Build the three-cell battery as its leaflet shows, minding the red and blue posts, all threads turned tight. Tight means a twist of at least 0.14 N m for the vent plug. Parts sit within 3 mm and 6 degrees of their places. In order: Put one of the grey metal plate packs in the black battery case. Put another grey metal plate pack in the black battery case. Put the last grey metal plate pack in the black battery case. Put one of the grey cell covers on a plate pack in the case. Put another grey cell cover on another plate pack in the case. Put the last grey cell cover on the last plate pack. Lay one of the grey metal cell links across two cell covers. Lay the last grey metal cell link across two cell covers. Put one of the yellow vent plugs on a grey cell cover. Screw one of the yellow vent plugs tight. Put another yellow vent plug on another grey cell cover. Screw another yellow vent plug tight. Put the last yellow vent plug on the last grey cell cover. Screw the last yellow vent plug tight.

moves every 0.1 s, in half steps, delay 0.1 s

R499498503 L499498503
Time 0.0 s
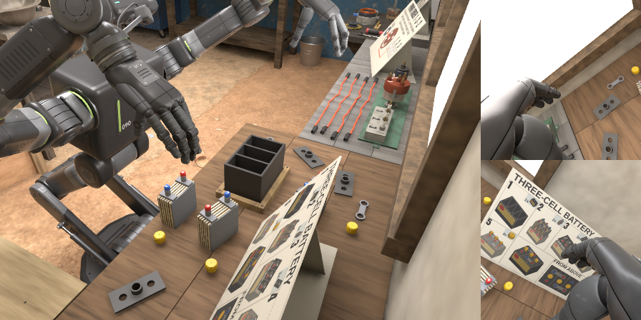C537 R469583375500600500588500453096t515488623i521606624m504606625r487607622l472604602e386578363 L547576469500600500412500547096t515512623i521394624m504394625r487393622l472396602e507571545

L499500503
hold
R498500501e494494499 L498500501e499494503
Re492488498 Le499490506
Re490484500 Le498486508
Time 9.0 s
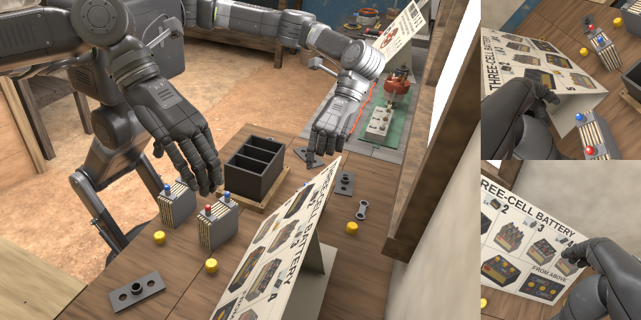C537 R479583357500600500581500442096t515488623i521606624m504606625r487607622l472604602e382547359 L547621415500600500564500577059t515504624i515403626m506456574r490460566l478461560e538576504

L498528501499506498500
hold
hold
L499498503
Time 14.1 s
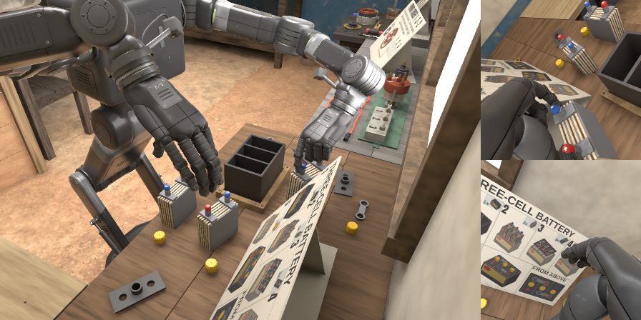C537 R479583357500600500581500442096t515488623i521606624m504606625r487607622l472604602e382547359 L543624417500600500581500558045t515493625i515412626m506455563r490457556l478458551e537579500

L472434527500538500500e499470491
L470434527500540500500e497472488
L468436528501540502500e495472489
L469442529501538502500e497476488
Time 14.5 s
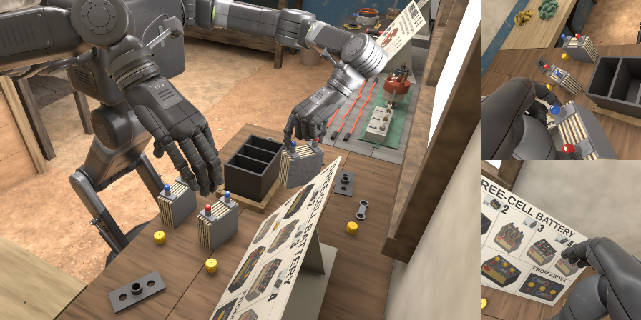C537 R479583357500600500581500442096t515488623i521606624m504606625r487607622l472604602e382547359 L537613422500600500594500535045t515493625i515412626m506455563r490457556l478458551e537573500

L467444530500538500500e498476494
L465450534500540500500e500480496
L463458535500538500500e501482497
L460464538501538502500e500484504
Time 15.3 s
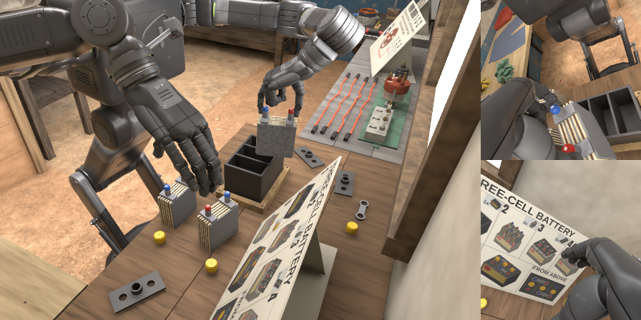C537 R479583357500600500581500442096t515488623i521606624m504606625r487607622l472604602e382547359 L522601435500600499598499480045t515493625i515412626m506455563r490457556l478458551e538567501

L458504539501534502500e503484508
L464510533501530502500e502488506
L474516526501522502500e502498506
L481516519500516500500e501506502
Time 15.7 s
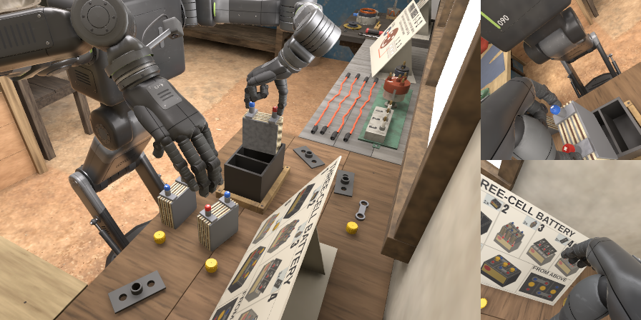C537 R479583358500600500581500442096t515488623i521606624m504606625r487607622l472604602e382547359 L514604442500600500591500459045t515493625i515412626m506455563r490457556l478458551e539564504

L489512512500508500500e500508500
L494508509500504500500e500508500
L496500505e500502500
Le500500500
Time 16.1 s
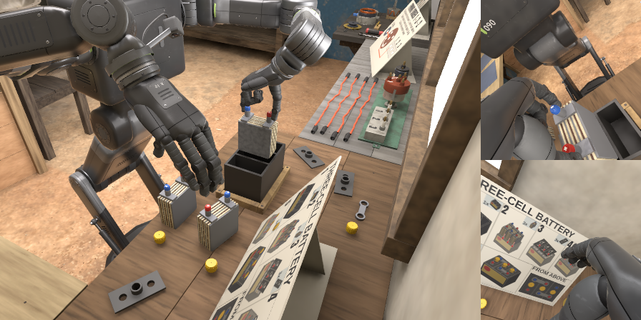C537 R480583357500600500581500442096t515488623i521606624m504606625r487607622l472604602e382547359 L512608444500600500588500453045t515493625i515412626m506455563r490457556l478458551e539566504

hold
L499488503
hold
hold
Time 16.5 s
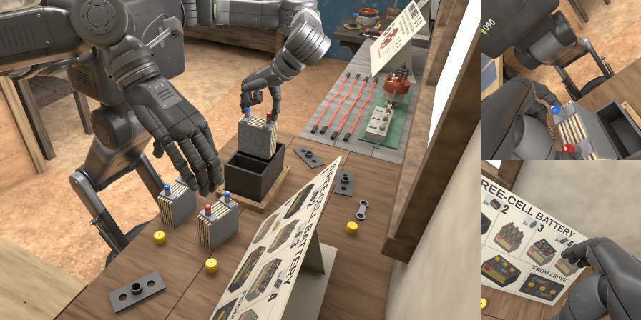C537 R479583357500600500581500442096t515488623i521606624m504606625r487607622l472604602e382547359 L512608444500600500589500453045t515493625i515412626m506455563r490457556l478458551e539566504

L499492503
L498494501
L498494501
L498494501
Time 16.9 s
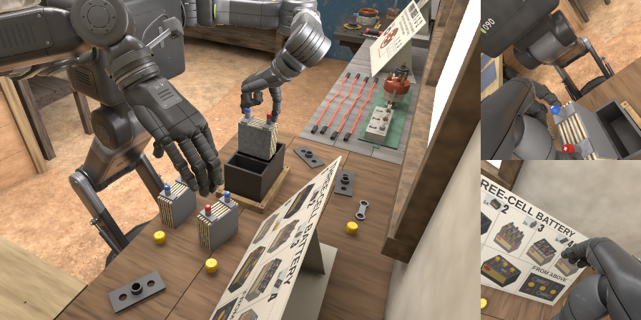C537 R479583357500600500581500442096t515488623i521606624m504606625r487607622l472604602e382547359 L512609444500600500589500453045t515493625i515412626m506455563r490457556l478458551e539567504

L498494501
L497496502
L498498504
L499502503
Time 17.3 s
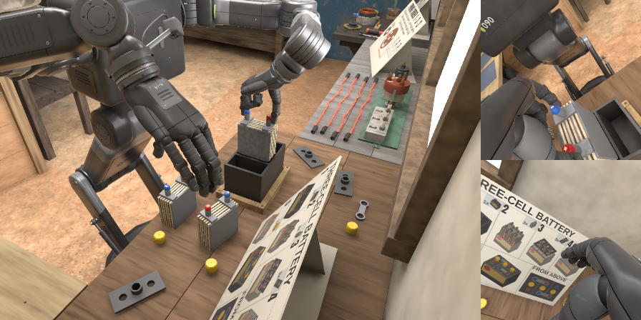C537 R479583357500600500581500442096t515488623i521606624m504606625r487607622l472604602e382547359 L512610443500600500589500453045t515493625i515412626m506455563r490457556l478458551e539567504

L500504504
L499504503
hold
hold
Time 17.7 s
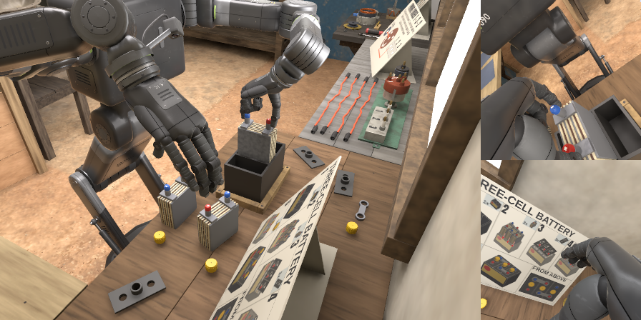C537 R479583357500600500581500442096t515488623i521606624m504606625r487607622l472604602e382547359 L512613443500600500589500454045t515493625i515412626m506455563r490457556l478458551e539569504

hold
L498490504
hold
L500498504e500498500
L500512504e500504500
L500526504e499514498
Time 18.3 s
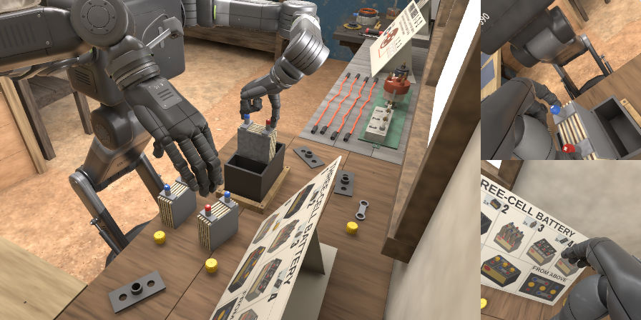C537 R479583357500600500581500442096t515488623i521606624m504606625r487607622l472604602e382547359 L512613443500600500589500453045t515493625i515412626m506455563r490457556l478458551e539569504

L499532506e499520503
L499536506e499518503
L499540506e499520503
L499542503e498518501
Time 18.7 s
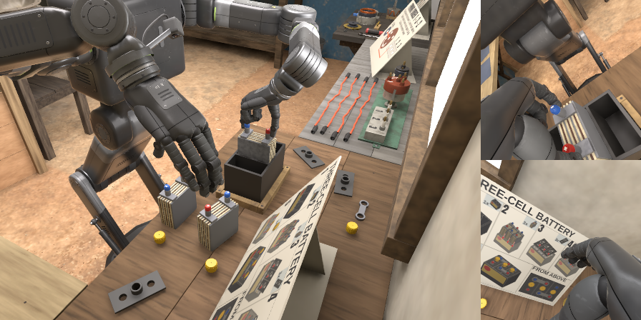C537 R479583357500600500581500442096t515488623i521606624m504606625r487607622l472604602e382547359 L512620444500600500589500454045t515493625i515412626m506455563r490457556l478458551e539573504

L499542503e497522499
L499538503e497518499
L498528504e497516499
L498518504e498512497
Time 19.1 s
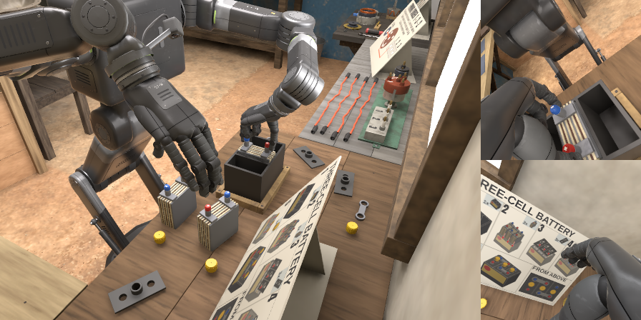C537 R479583357500600500581500442096t515488623i521606624m504606625r487607622l472604602e382547359 L512632444500600500589500454045t515493625i515412626m506455563r490457556l478458551e538578504

L498512504e498510497
L499506503e499504498
Le499500498
hold
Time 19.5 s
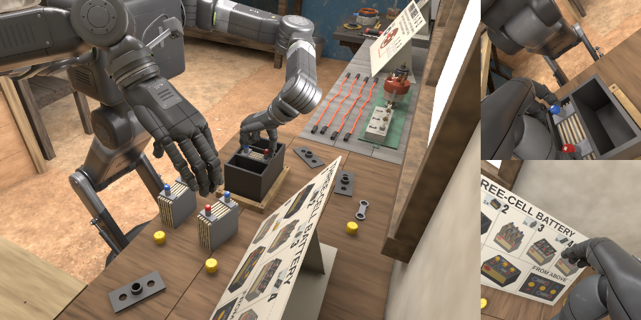C537 R479583358500600500581500442096t515488623i521606624m504606625r487607622l472604602e382547359 L512636444500600500589500453045t515493625i515412626m506455563r490457556l478458551e538580504

hold
hold
L499502503t501480498i501520499
Lt500501500i500501500
Li500499500
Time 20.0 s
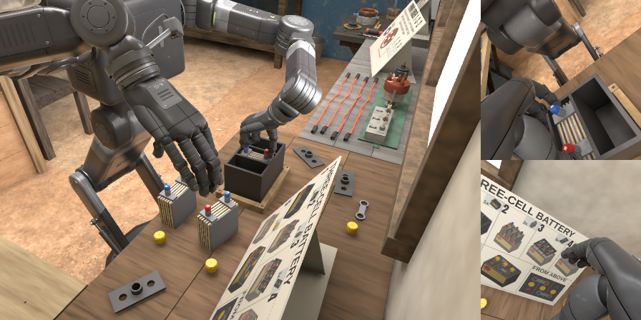C537 R479583358500600500581500442096t515488623i521606624m504606625r487607622l472604602e382547359 L512637444500600500589500453045t516493625i516411626m506455563r490457556l478458551e538580504

Lt500501500i500499500
Lt500501500i500499500
Lt500502500i500498500
Lt499507500i499495500m500501504r500502504l500501503
Lt499507500i500494500m500501506r500501504
Li499494500m500500506r500502507l501502506
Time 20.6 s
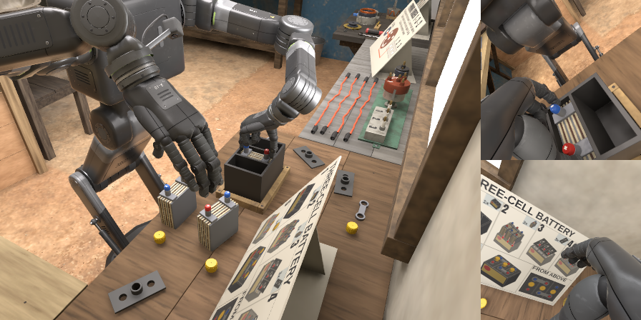C537 R479583357500600500581500442096t515488623i521606624m504606625r487607622l472604602e382547359 L512637444500600500589500453051t516498625i516408626m506455564r490458557l478459551e538580504

Lt500499500i500496499m500501508r500501507l501502507
Lt500489501i500507500m500501505r500501505l501501504
Lt501476501i501521500m500501500r500500499l500500499
Lt502464497i502534497m500500497l501500497
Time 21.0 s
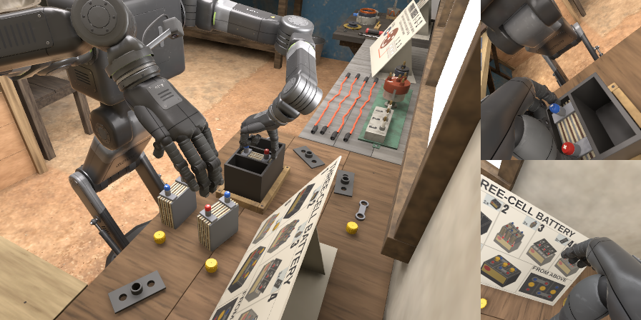C537 R479583358500600500581500442096t515488623i521606624m504606625r487607622l472604602e382547359 L512637444500600500588500453052t515500625i515408626m506457573r490460565l479461559e538580504

Lt500504499i500495499m500500502r500500502l500500501
L501498502t500509499i500491499r500500502l500500502
L501492502t500510499i499491499r500500502l500500502
L501480502t500511499i499492499r500500501l500500501
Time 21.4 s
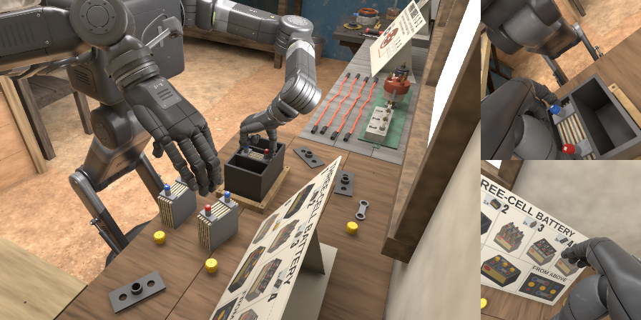C537 R479583358500600500581500442096t515488623i521606624m504606625r487607622l472604602e382547359 L512637444500600500589500453047t515495625i515409626m506457574r490460565l479461558e538580504

L501464502i500495499
L493452500500496500500t500502500i500499500e504472500
L481444493500486500500t500499500i500501500
L460452478500466500500
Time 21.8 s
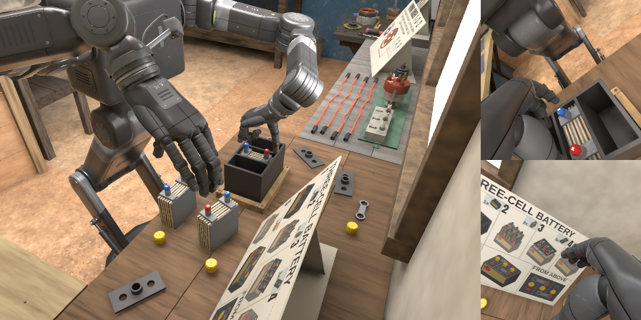C537 R479583358500600500581500442096t515488623i521606624m504606625r487607622l472604602e382547359 L512631444500600500589500454061t515505624i515401625m506457574r490460566l478461559e538577504

L433470462500444500500
L411488450500426500500e500500500
L401492442498416501500e500498500
L400492440498414501500e500490496
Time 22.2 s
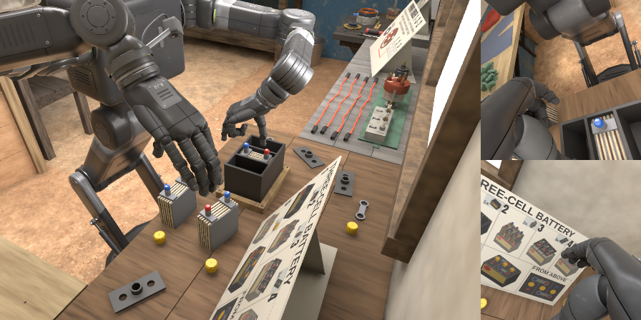C537 R479583358500600500581500442096t515488623i521606624m504606625r487607622l472604602e382547359 L500624437501600501599499487059t515504624i515403625m506457574r490460566l478461559e539575504

L398494442498414501500
L402496444498416501500
L412494447496424500500e487448461
L417496451497428499500e478430447
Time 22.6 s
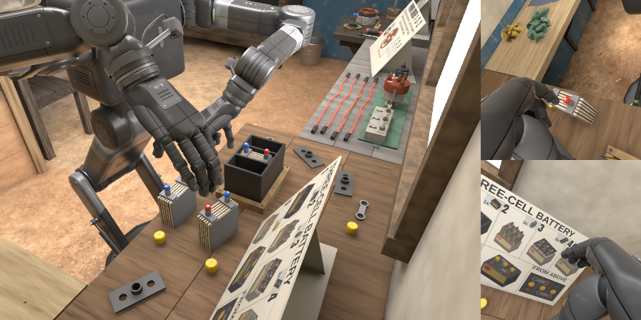C537 R479583358500600500581500442096t515488623i521606624m504606625r487607622l472604602e382547359 L483623426501600501592499538059t515504624i515403625m506457574r490460566l478461559e538572501

L422500455497434499500
L430506462497442502500
L452520476497460502500
L474530488498478501500
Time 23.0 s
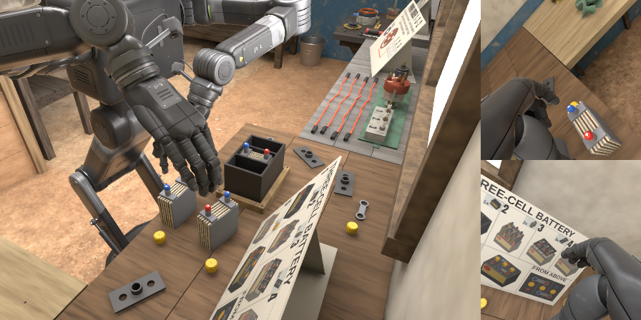C537 R479583357500600500581500442096t515488623i521606624m504606625r487607622l472604602e382547359 L465624414500600501561499580059t515504624i515403625m506457574r490460566l478461559e532560489

L492522498
hold
hold
L499498503
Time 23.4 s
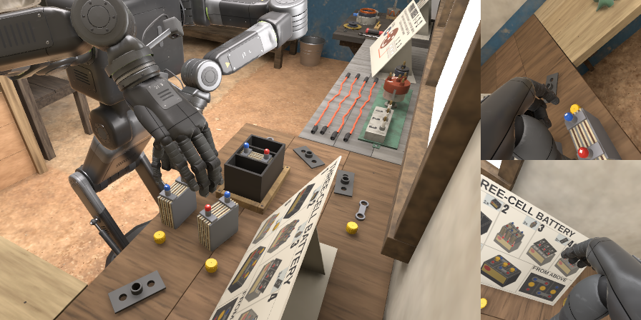C537 R479583358500600500581500442096t515488623i521606624m504606625r487607622l472604602e382547359 L462628413500600501552500585059t515504624i515403625m506457574r490460566l478461559e531562486

hold
L501508502499498498500
L501522502
L501532502
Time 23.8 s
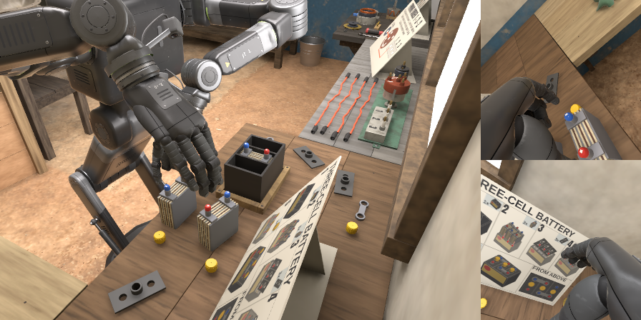C537 R479583358500600500581500442096t515488623i521606624m504606625r487607622l472604602e382547359 L462628413500600500553500585059t515504624i515403625m506457574r490460566l478461559e531562486

L500534500e495522492
L500532500e495520492
L499530503e496518493
L500522504e498516497
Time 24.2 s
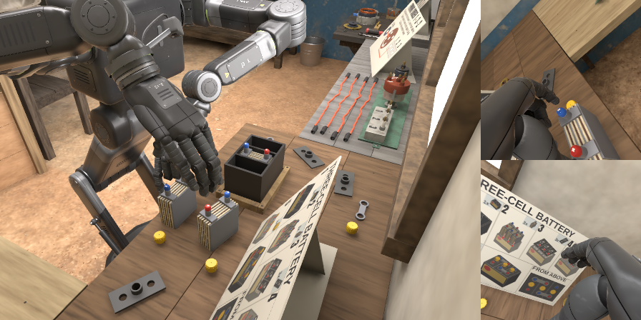C537 R479583358500600500581500442096t515488623i521606624m504606625r487607622l472604602e382547359 L462635412500600500552500585059t515504624i515403625m506457574r490460566l478461559e530566485

L500510504497498499500e500508500
hold
L499498503
Lt500494500i500506500
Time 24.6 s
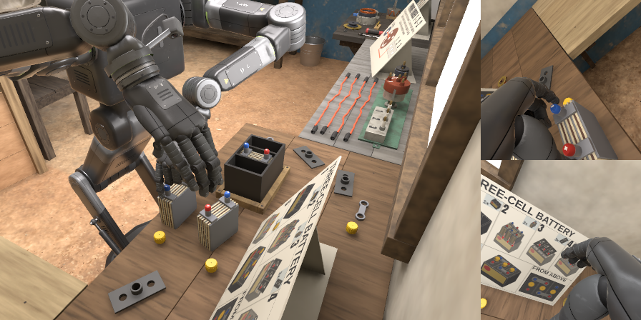C537 R479583358500600500581500442096t515488623i521606624m504606625r487607622l472604602e382547359 L462639412501600499551500586059t515504624i515403625m506457574r490460566l478461559e530568485

hold
Lt500495500i500506500
Lt500495500i500506500
Lt500495500i500506500
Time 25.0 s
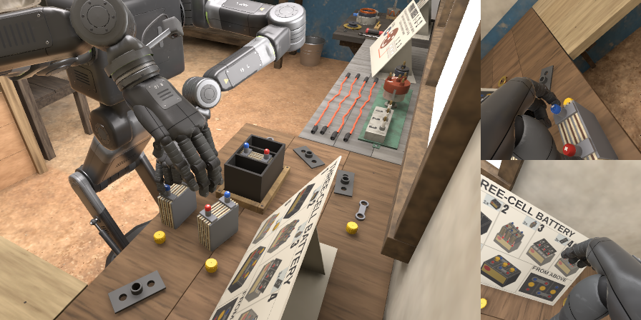C537 R479583357500600500581500442096t515488623i521606624m504606625r487607622l472604602e382547359 L462639412501600499551500586048t515497624i515410625m506457574r490460566l478461559e530568485

Lt500498500i500501500
Lt500486500i501514500m500500498r500500499l501500499
Lt501472498i502529498m500500497r500500497l501500497
Lt502460494i503540493m500500497
Li504539493m500500497r500500497l501500497
Lt503460493i505539493m500500497r500500497l500500498
Lm500500497r500500497l500500498
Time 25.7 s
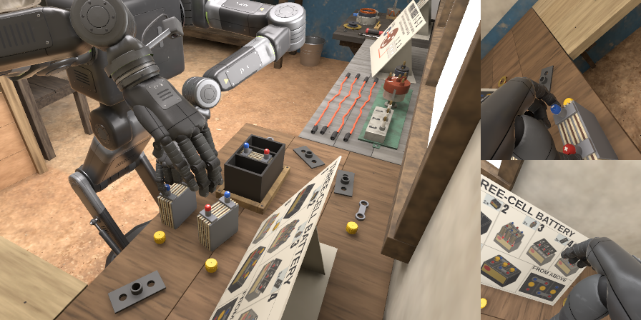C537 R479583358500600500581500442096t515488623i521606624m504606625r487607622l472604602e382547359 L462639412501600499551500586045t515494625i514412625m506457571r490460563l479461556e530568485

Li503540492m500500497r500500497l500500498
hold
Lt502461493m500500497r500499497l500499498
hold
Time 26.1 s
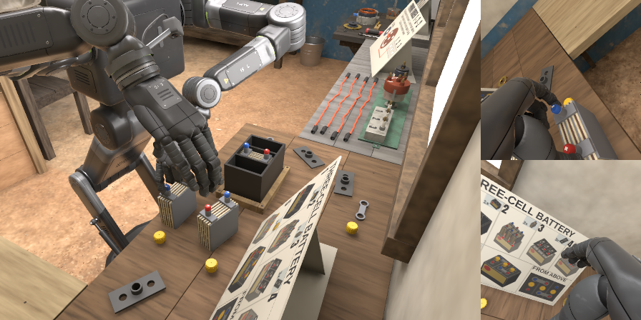C537 R479583358500600500581500442096t515488623i521606624m504606625r487607622l472604602e382547359 L462639412501600499551500586045t516494625i514412625m506457567r490460559l479461554e530568485

L499496503m500500497l500499498
L499494503m500499498r499499499l500499499
L499490503
L501484502
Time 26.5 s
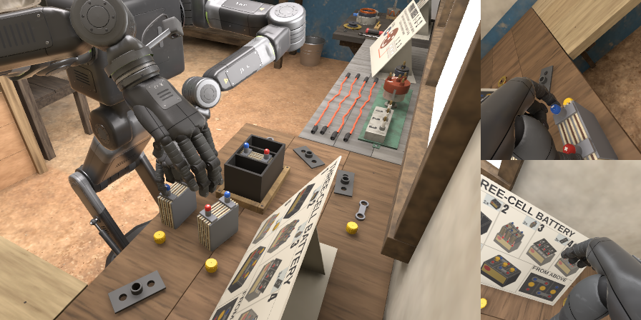C537 R479583357500600500581500442096t515488623i521606624m504606625r487607622l472604602e382547359 L462639412501600499551500586045t515494625i513412625m506456564r490459557l479459552e530568485

L502472503500498500500m500499499r500499499l500499499
L503460505500494500500
L506450506498486501500
L511448510498480501500
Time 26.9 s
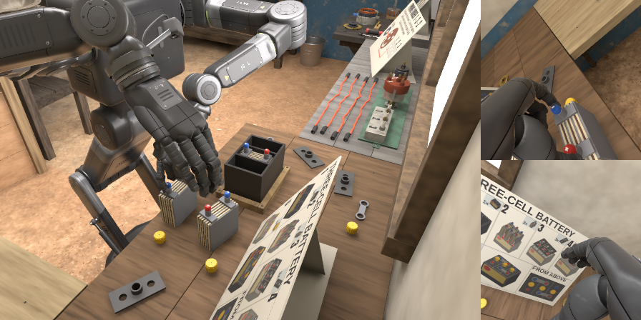C537 R479583357500600500581500442096t515488623i521606624m504606625r487607622l472604602e382547359 L463636412501600500550500587046t515494625i513413625m506455563r490458556l478458551e530566485

L518436510498474501500
L522436512500470500500t501460492r500499500
L525440513500466500500
L527448516502462499500
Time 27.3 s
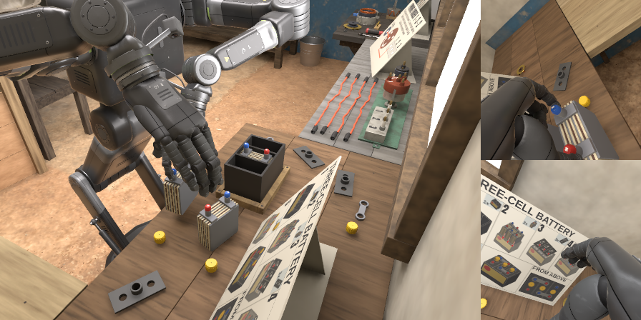C537 R479583358500600500581500442096t515488623i521606624m504606625r487607622l472604602e382547359 L466626414500600499534501594046t515494625i513413625m506455563r490457556l478458551e532562489

L528448518500460500500
L528448518499460498500e501462513
L530450517499460498500e500462512
L530452517500460500500e499470510
